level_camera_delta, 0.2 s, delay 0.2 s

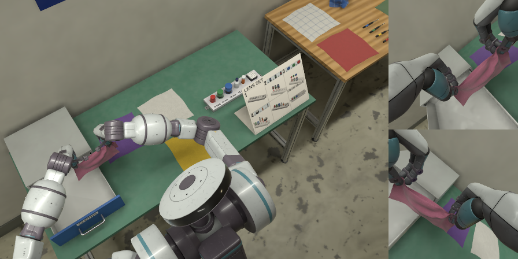R -495 1500 878, 1 100 0, -69 1 72, 0, tips 23 51 152, 29 70 154, 6 69 153. L -639 1499 769, -1 100 0, 44 0 -90, 0, tips 21 -47 152, 30 -66 154, 6 -63 152. Base. Camera 1742, -4 85 53, 100 5 0

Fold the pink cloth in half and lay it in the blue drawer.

R434500485501502501500t501519492i500484494m500494497 L432500487500502500500t502477491i499516493m500503499 B500500500
